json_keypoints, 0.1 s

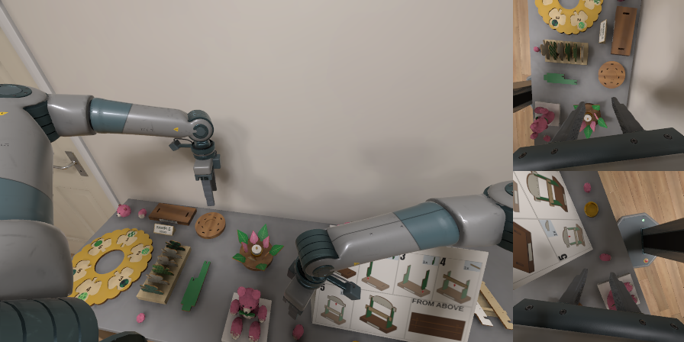R 380 14 133, 1 0 -100, -95 30 -1, 52. L 537 380 266, 0 0 -100, 89 46 0, 63. Base. Camera 136 37 746, 74 32 -60, 39 -92 0
{"right": {"points": [378.7, 13.5, 252.6, 414.5, 3.1, 132.9, 345.4, 24.7, 132.3]}, "left": {"points": [536.5, 379.5, 385.8, 573.4, 398.4, 265.8, 499.7, 360.6, 265.8]}, "base": [0.0, 0.0, 0.000]}

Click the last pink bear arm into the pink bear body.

{"right": {"points": [354.3, -1.8, 215.9, 388.8, -13.7, 96.0, 320.3, 9.7, 95.8]}, "left": {"points": [536.8, 379.2, 385.8, 573.7, 398.3, 265.8, 500.0, 360.4, 265.7]}}
